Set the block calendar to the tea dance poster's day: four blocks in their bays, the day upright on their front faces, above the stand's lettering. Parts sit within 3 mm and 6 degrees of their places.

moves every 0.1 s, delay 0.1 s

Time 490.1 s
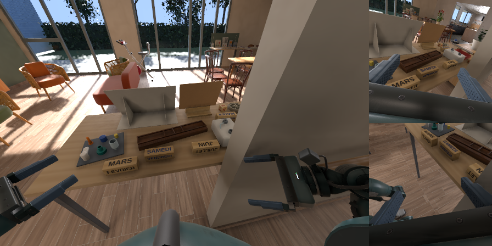C537 R548590300417549526518479596110e603604223 L423574295550507586587497450110e425608191

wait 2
B499502499
B499504498
B498506497
B498507496
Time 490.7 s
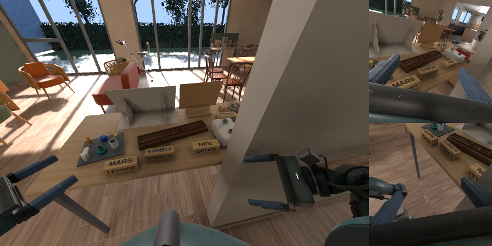C537 R548590300417549526518479596110e603604223 L423574295550507586587497450110e425608191

B497509495
B497511494
B496513493
B496515492
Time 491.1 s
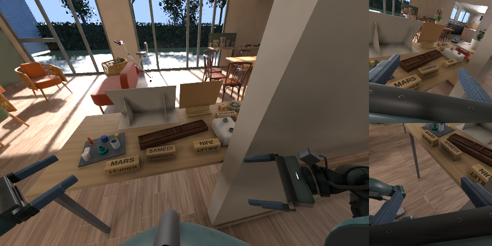C537 R548590300417549526518479596110e603604223 L423574295550507586587497450110e425608191

B495516492
B494518491
B494520490
B494521488
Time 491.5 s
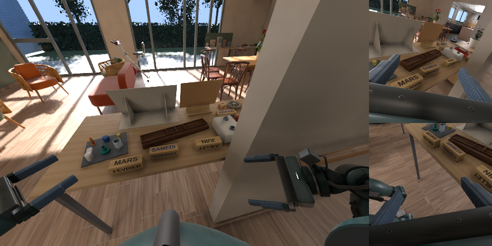C537 R548590300417549526518479596110e604604224 L423574296550507586587497450110e427608192

B493523488
B493524487
B492526486
B492527486
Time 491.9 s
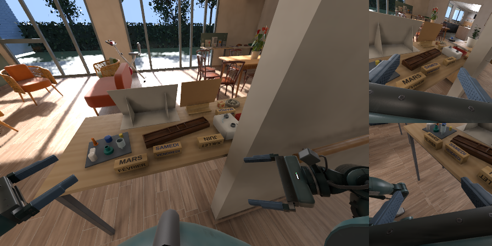C537 R548590300417549526518479596110e603604223 L423574295550507586587497450110e425608191

B492529485
B491530484
B491531483
B490532483
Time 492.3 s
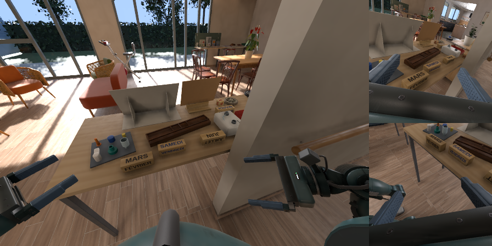C537 R548590300417549526518479596110e604604225 L423574296550507586587497450110e427608192

B490533483
B490535482
B490536481
B490537480
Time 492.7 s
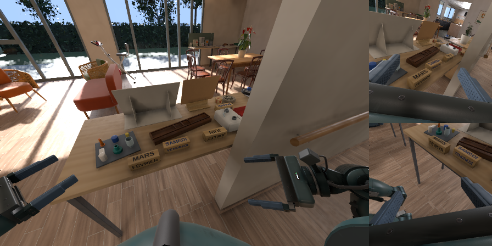C537 R548590300417549526518479596110e603604223 L423574295550507586587497450110e425608191

B489537480
B489538480
B489539480
B489539479
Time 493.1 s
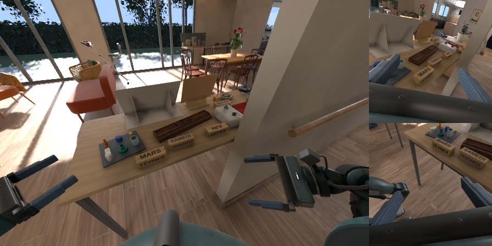C537 R548590300417549526518479596110e603604223 L423574296550507586587497450110e425608191

B488540479
B488541479
B488541478
B488541478
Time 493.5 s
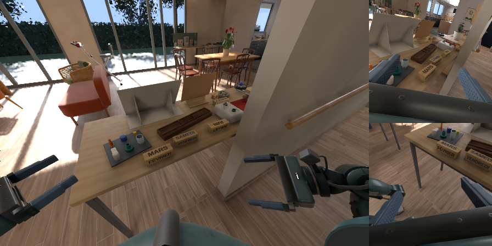C537 R548590300417549526518479596110e603604223 L423574296550507586587497450110e425608191

B488541478
B488541478
B489541478
B488541479
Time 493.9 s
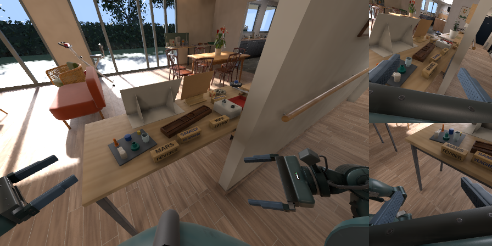C537 R548590300417549526518479596110e603604223 L423574296550507586587497450110e425608191

B488541479
B488541478
B489540478
B489540479
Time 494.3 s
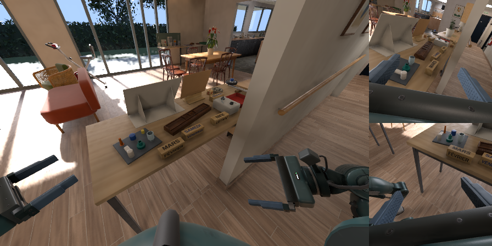C537 R548590300417549526518479596110e603604223 L423574295550507586587497450110e425608191

B488540479
B488539479
B489538480
B489538480
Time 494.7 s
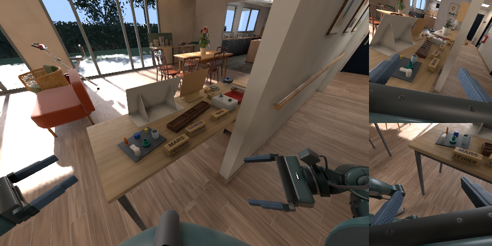C537 R548590300417549526518479596110e603604223 L423574296550507586587497450110e425608192

B489537481
B490536481
B490535481
B490534482
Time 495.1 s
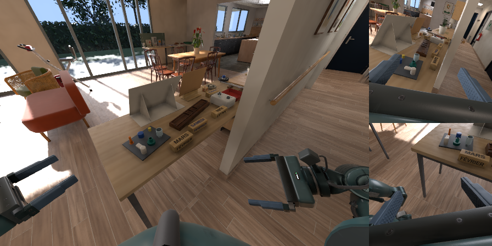C537 R548590300417549526518479596110e603604223 L423574295550507586587497450110e425608191

B490533483
B491532483
B491530484
B491529485
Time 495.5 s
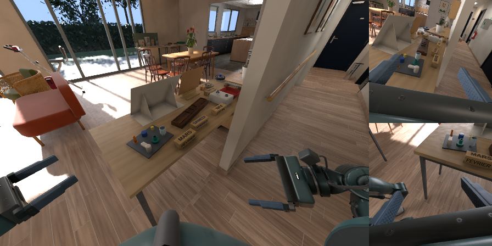C537 R548590300417549526518479596110e604604224 L423574295550507586587497450110e427608192

B492528485
B493527486
B493525487
B493523488
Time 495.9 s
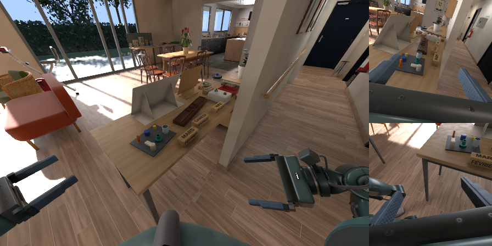C537 R548590300417549526518479596110e604604224 L423574295550507586587497450110e427608192

B493522488
B494521489
B494519490
B495517491
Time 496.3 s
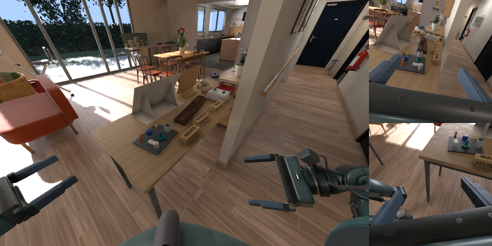C537 R548590300417549526518479596110e603604223 L423574295550507586587497450110e425608191

B495515492
B496513493
B496511494
B497510495
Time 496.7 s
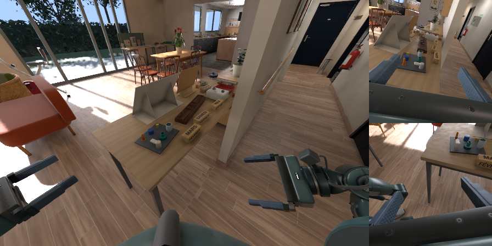C537 R548590300417549526518479596110e603604224 L423574295550507586587497450110e426608192

B498508495
B498506496
B499505498
hold
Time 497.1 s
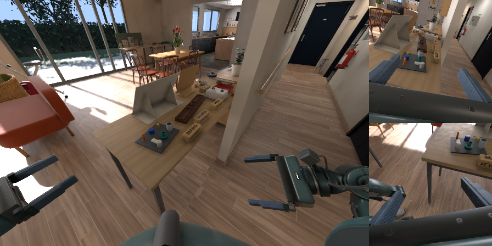C537 R548590300417549526518479596110e602604223 L423574296550507586587497450110e425608191

B500501499
hold
B499502499
B499503498
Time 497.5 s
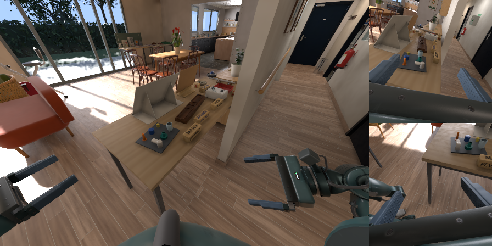C537 R548590300417549526518479596110e603604223 L423574295550507586587497450110e425608191

B500504497
B500505497
B500506496
B500507495
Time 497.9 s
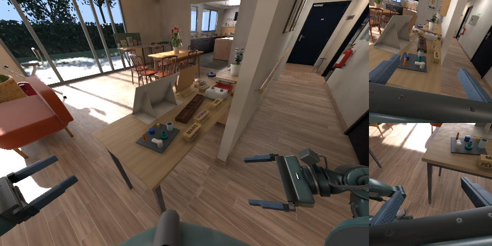C537 R548590300417549526518479596110e603604223 L423574295550507586587497450110e425608191

B500508494
B500509494
B499511493
B499512492
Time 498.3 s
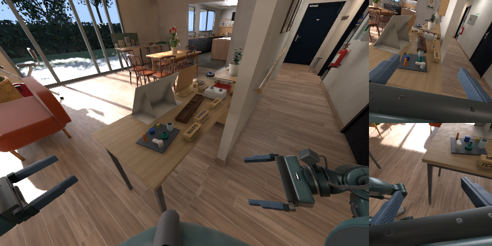C537 R548590300417549526518479596110e603604223 L423574295550507586587497450110e425608191

B500512492
B500513491
B499514490
B499515489
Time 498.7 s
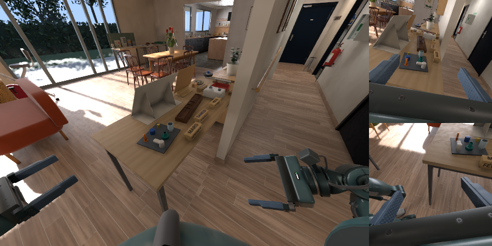C537 R548590300417549526518479596110e603604223 L423574295550507586587497450110e425608191

B500516489
B500517489
B499519488
B499520487
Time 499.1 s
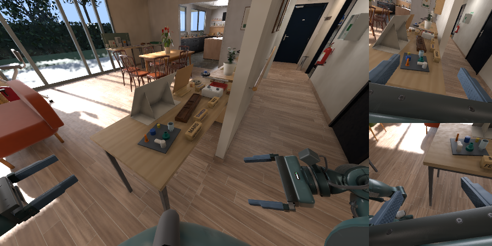C537 R548590300417549526518479596110e603604223 L423574295550507586587497450110e425608191

B499520486
B500521485
B500522485
B499523484
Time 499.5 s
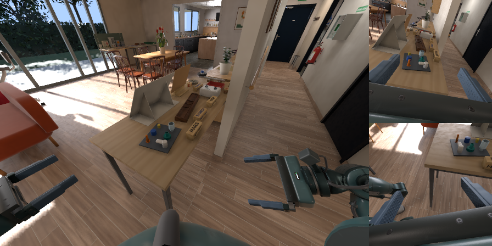C537 R548590300417549526518479596110e603604223 L423574295550507586587497450110e425608191

B499524484
B499525483
B500525483
B500526482
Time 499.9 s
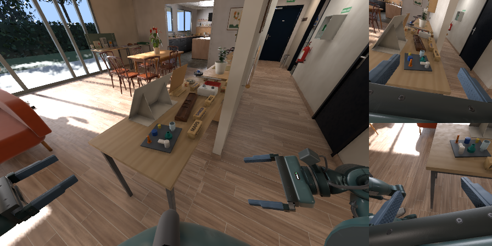C537 R548590300417549526518479596110e603604223 L423574296550507586587497450110e425608191

B499527481
B499528480
B499529480
B499530480
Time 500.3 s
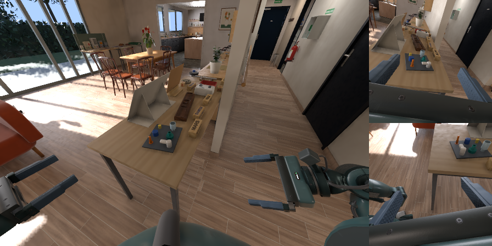C537 R548590300417549526518479596110e603604223 L423574296550507586587497450110e425608191

B499530480
B500531479
B500532478
B499533477
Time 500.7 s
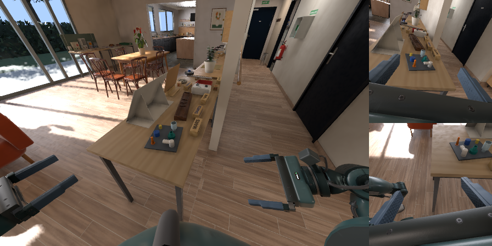C537 R548590300417549526518479596110e604604224 L423574295550507586587497450110e427608191

B499533477
B499533477
B499534477
B499535476
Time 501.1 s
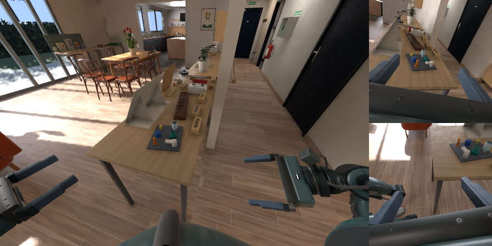C537 R548590300417549526518479596110e602604223 L423574295550507586587497450110e425608191

B500536476
B500537475
B499537475
B499537474
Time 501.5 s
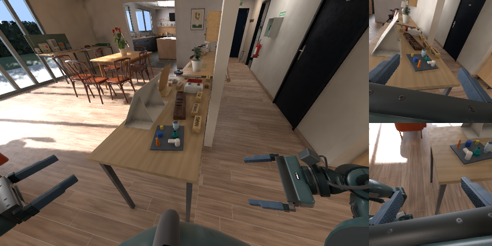C537 R548590300417549526518479596110e605604225 L423574295550507586587497450110e428608191

B499538474
B499538474
B499538474
B500539473
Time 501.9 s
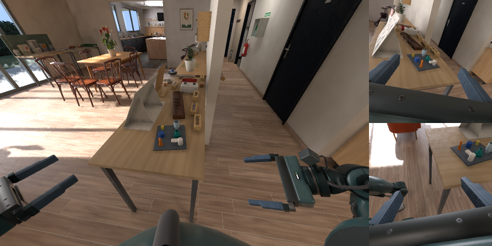C537 R548590300417549526518479596110e603604223 L423574296550507586587497450110e425608191

B500540473
B499539473
B499539473
B499540472
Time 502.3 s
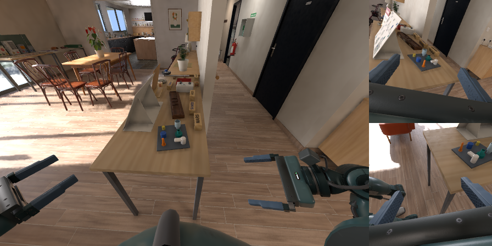C537 R548590300417549526518479596110e602604223 L423574296550507586587497450110e425608192

B500541472
B500541472
B499541473
B499541472
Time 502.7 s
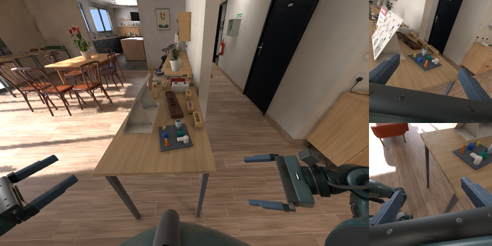C537 R548590300417549526518479596110e603604223 L423574295550507586587497450110e425608191

B499541471
B499541471
B499542472
B500542472
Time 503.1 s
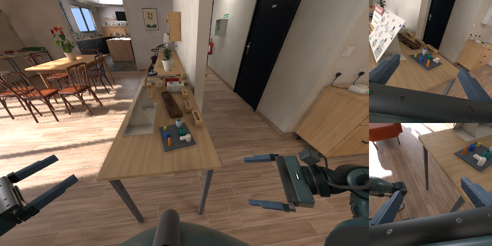C537 R548590300417549526518479596110e602604223 L423574296550507586587497450110e425608191

B500542472
B499542471
B499542471
B499542471
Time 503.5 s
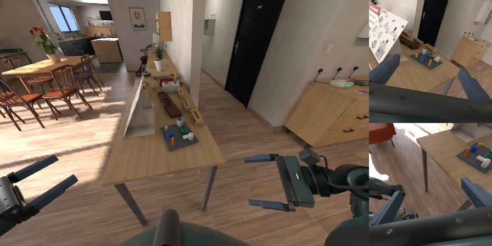C537 R548590300417549526518479596110e603604223 L423574296550507586587497450110e425608192

B499542471
B499541472
B500541472
B500542471
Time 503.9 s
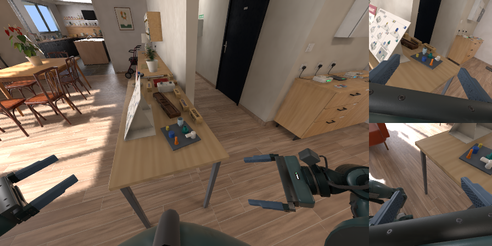C537 R548590300417549526518479596110e602604223 L423574296550507586587497450110e425608192

B499541472
B499541472
B499541472
B500541472
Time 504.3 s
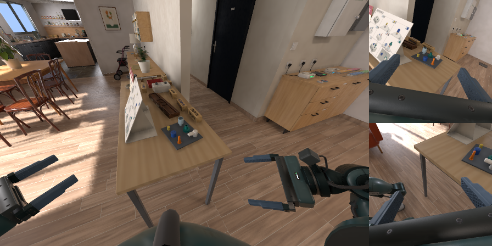C537 R548590300417549526518479596110e603604223 L423574296550507586587497450110e425608191

B500541472
B499540473
B499539473
B499539473
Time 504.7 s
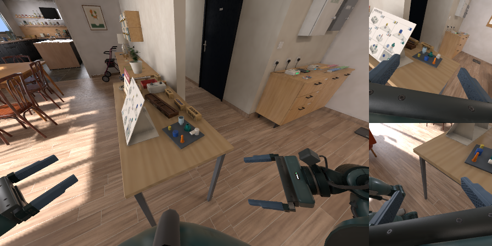C537 R548590300417549526518479596110e603604223 L423574296550507586587497450110e425608192

B499539473
B499539473
B500538474
B500538474
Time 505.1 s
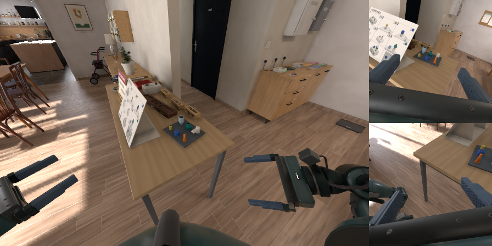C537 R548590300417549526518479596110e605604225 L423574296550507586587497450110e428608191

B499538475
B499537475
B499536475
B499535475
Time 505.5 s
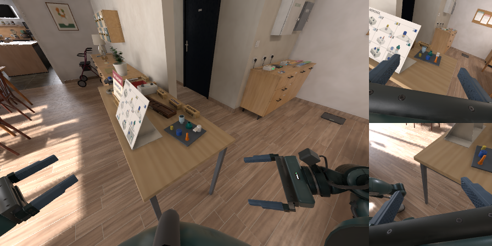C537 R548590300417549526518479596110e603604223 L423574296550507586587497450110e425608191

B499535476
B500535477
B500534477
B499533477
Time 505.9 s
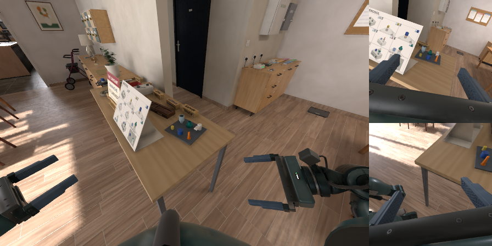C537 R548590300417549526518479596110e603604223 L423574295550507586587497450110e425608191

B499533477
B499532478
B499531479
B499530480
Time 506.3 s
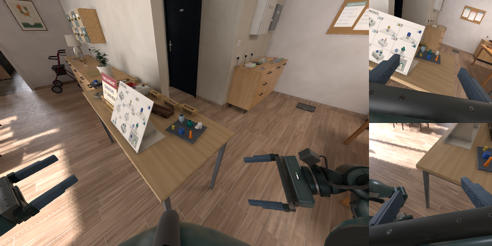C537 R548590300417549526518479596110e603604223 L423574295550507586587497450110e425608191

B500529480
B500529480
B499528480
B499528481
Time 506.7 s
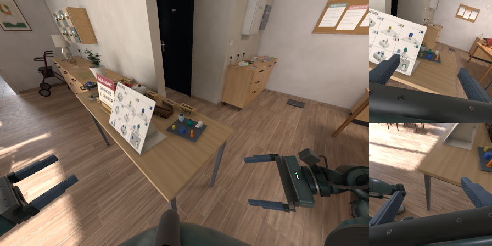C537 R548590300417549526518479596110e603604223 L423574295550507586587497450110e425608191

B499527482
B499526483
B499524483
B500523484
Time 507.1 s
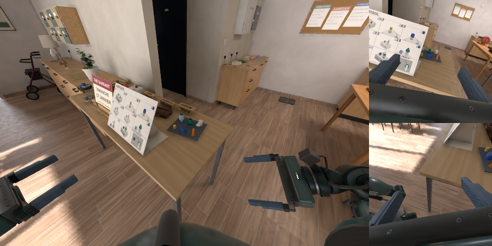C537 R548590300417549526518479596110e603604223 L423574296550507586587497450110e425608191

B500523484
B500522485
B499521485
B499520486
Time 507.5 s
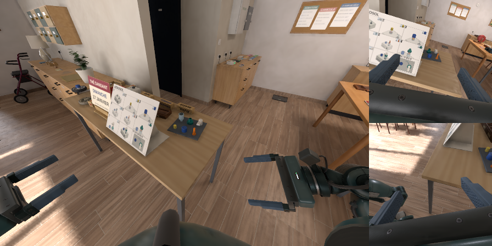C537 R548590300417549526518479596110e603604223 L423574295550507586587497450110e425608191

B499520487
B499519488
B500518488
B500516488
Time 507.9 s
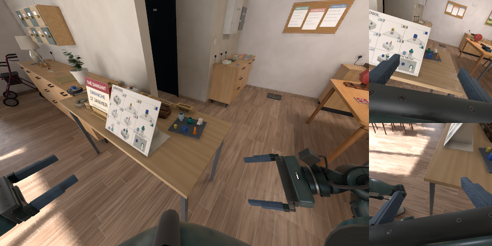C537 R548590300417549526518479596110e603604223 L423574296550507586587497450110e425608192

B500515489
B499514491
B499514491
B499512491
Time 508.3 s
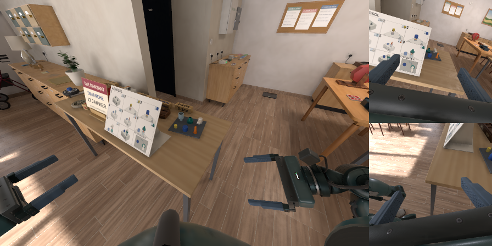C537 R548590300417549526518479596110e603604223 L423574296550507586587497450110e425608191

B500511492
B500510493
B500510494
B500508495
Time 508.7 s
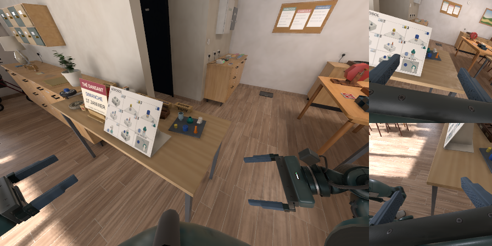C537 R548590300417549526518479596110e603604224 L423574295550507586587497450110e426608191

B500507495
B499506496
B499505496
B500504497
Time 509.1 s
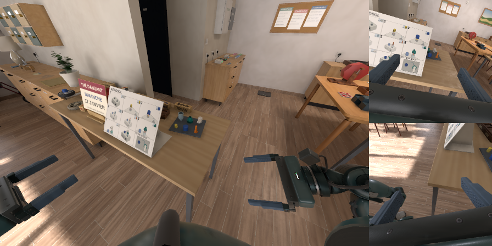C537 R548590300417549526518479596110e603604224 L423574296550507586587497450110e426608191

B500503498
hold
B500501500
hold
